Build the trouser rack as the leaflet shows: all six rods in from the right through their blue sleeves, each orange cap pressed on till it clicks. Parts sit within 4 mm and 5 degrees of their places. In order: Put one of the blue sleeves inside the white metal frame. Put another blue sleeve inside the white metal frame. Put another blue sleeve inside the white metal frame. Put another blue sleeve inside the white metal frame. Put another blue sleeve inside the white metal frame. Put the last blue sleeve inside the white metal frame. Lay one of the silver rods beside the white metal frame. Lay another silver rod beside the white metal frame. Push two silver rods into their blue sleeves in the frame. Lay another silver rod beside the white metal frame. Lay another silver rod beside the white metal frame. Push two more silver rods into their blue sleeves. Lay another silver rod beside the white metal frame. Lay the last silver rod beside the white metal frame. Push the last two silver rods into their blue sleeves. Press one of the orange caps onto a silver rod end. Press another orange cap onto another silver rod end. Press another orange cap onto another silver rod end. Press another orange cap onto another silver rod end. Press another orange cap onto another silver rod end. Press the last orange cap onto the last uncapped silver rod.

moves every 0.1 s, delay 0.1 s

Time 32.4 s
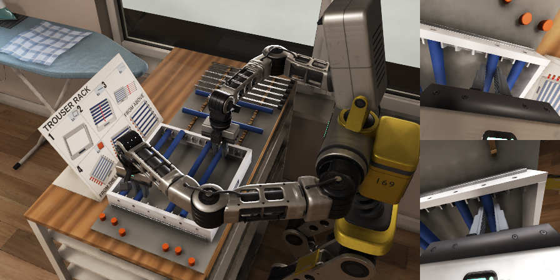C544 R502750490499600497592500460019e548696547 L441750449501600502408500540019e493698399

hold
R500501500500500500514 L501501500499500500514
R500500500500500500508 L501500500500500500508
hold
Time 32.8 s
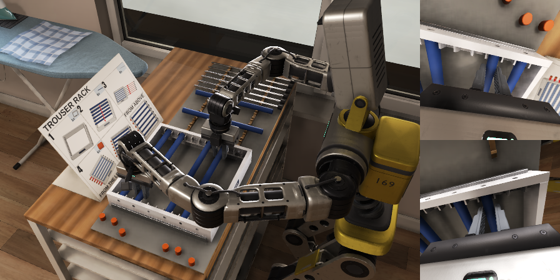C544 R502751490500600500592500460033e547697546 L441751449500600500408500540020e493698400

hold
hold
hold
R500487499 L500484500
R501474501500501500500 L502469502500499500500
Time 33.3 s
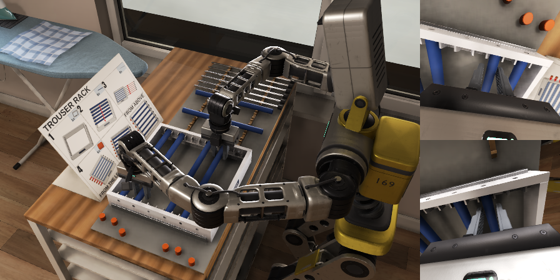C544 R502751490500600500592500460027e547696546 L442751449500600500408500540027e493697399

R505472508499506500500 L514466511500493499500
R511477517499512499500 L527474522501487498500
R515484524499516499500e517489522 L536486530501483497500e500493503
R518490527499518500500 L540496533501480496500
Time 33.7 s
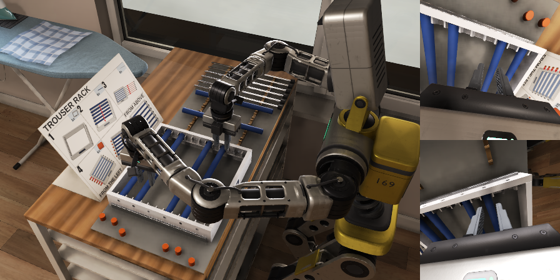C544 R504741493500600499588499452027e550692549 L448739454501600501405501530027e493693400

R520495530499520499500 L542500535501479496500
R520499531499522499500 L543501536501479496500
R521501531499522499500 L543501535502479496500
R521501531499521499500 L542501535502479496500e500501514
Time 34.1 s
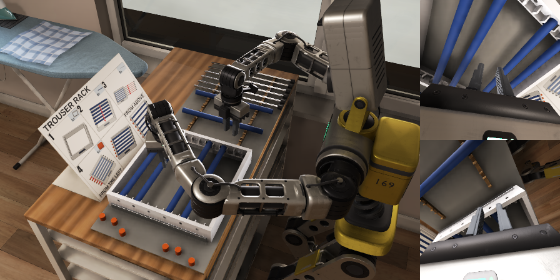C544 R512738506500600498569498428027e560690561 L466738470506600503400506500027e493693403

R521501531499521499500 L542501535501479496500e501498516
R521501532500522499500 L542500535501479496500
R520500532500522499500 L542500535502479497500
R520500531499521499500 L542500535502479497500
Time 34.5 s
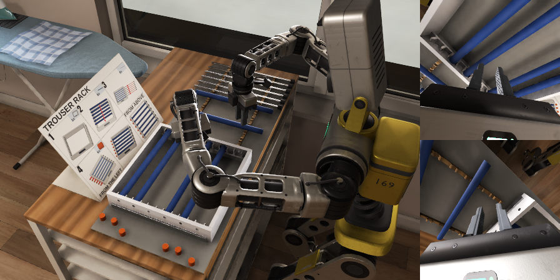C544 R522738522500600496538497407027e577692574 L486738487509599509407512465027e494694413

R521501531499521499500e535500515 L542501535501479496500
R521501532499522499500e536500513 L541501536501479496500
R520500532499522499500e536502511 L541501535502479496500
R520501532499521499500e537501509 L542500535502479496500
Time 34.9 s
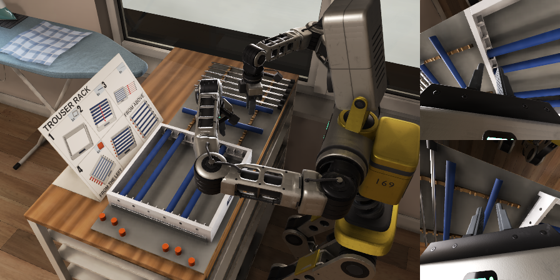C544 R531738536499600495505495400027e593692580 L505738503510598514423517438027e496694426

R520503531499521499500e537502507 L541500535502479496500
R520505530499521499500 L541501535502479497500
R519510528500519499500 L539507533501480497500e515500532
R516515525500516500500 L535515530501482497500e515503529
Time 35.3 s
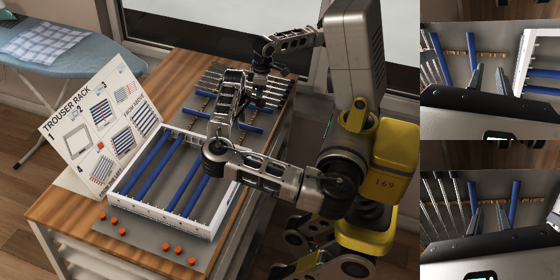C544 R540740550498600493473493404027e608694582 L523739519510598519447522418027e502693440

R511521516500511500500 L523524521501488498500e510508517
R505523507500506500500 L511528510501494499500
R501515502 L503519503
hold
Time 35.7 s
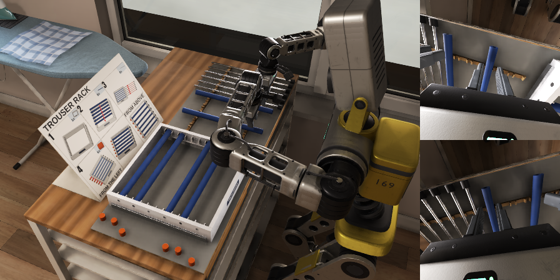C544 R544748556497600493460493409027e614696582 L531748526509597522461523411027e505697445

hold
hold
hold
hold
R500509500 L501509502
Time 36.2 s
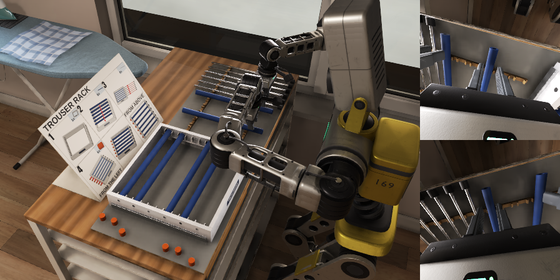C544 R544749556497600493460493409027e614697582 L531749526509597522461524411027e505697445

R499518499 L501518504
R500521499 L502520505
R499517499 L501517504
R500510499 L501510502
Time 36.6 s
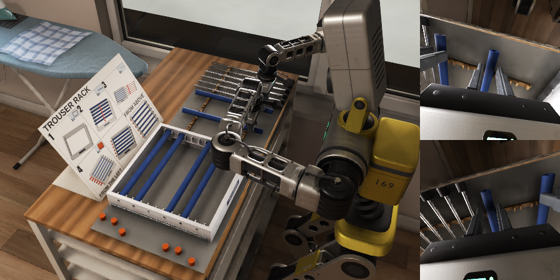C544 R544756555497600493460493409027e614699582 L532756528509597522461524411027e506702447

hold
hold
R500500500500500500473 L500500500500500500473
hold
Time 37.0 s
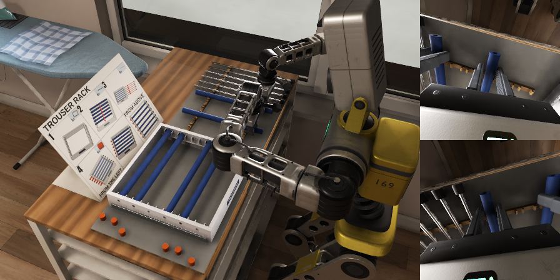C544 R544758555497600493460493409027e614699582 L532758528509597522461524411027e506702447

hold
hold
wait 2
R499490498 L499484499
R498481496 L497468497
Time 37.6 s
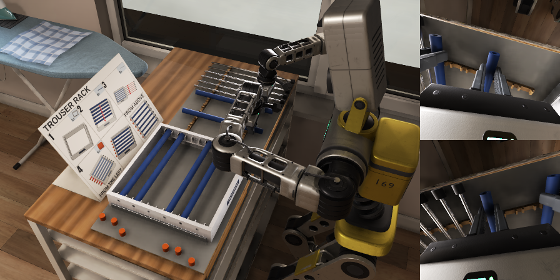C544 R544758555497600493460493409019e614699582 L532758528509597522461524411018e506702447

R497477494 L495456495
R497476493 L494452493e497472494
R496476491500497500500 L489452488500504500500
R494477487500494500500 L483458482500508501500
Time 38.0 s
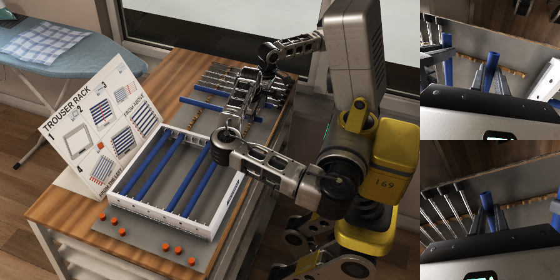C544 R543749553497600493460493409019e612697582 L530741526510597522461524411018e505693445

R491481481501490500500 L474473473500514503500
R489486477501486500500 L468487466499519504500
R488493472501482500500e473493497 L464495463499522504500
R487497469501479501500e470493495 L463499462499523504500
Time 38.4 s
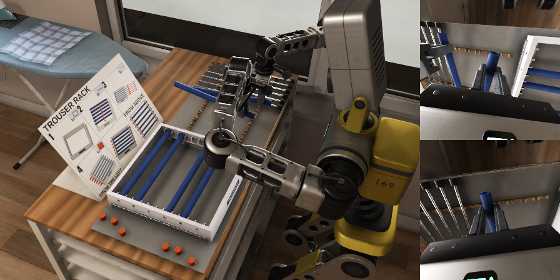C544 R539740545498600494474494404019e604694582 L520728515510597520443522421018e500688435

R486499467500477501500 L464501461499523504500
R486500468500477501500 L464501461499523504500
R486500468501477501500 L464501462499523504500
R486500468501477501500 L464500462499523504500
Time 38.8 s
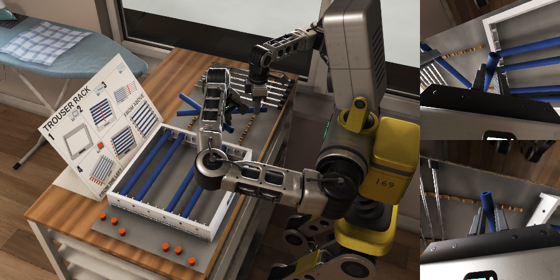C544 R534740531500600495507495400019e590692579 L504727498511598516418518446018e495690419

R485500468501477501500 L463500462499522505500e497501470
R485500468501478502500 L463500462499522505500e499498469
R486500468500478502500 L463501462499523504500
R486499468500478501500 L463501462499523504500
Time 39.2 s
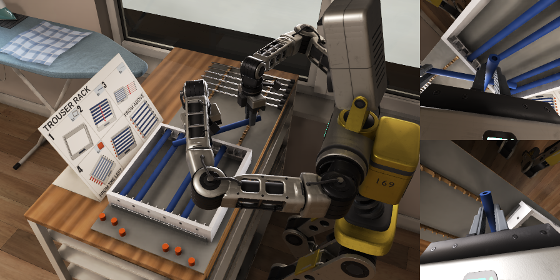C544 R527740517501600497542497409019e575692572 L488727481509599511403511476018e493691405

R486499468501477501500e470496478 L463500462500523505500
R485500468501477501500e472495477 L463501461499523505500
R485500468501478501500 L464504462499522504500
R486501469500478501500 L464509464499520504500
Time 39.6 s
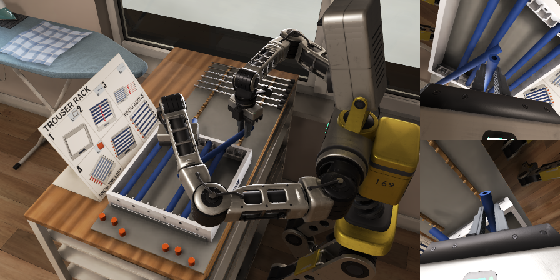C544 R520740501501600499573498432019e559690560 L470728462506599508401505516018e495692392

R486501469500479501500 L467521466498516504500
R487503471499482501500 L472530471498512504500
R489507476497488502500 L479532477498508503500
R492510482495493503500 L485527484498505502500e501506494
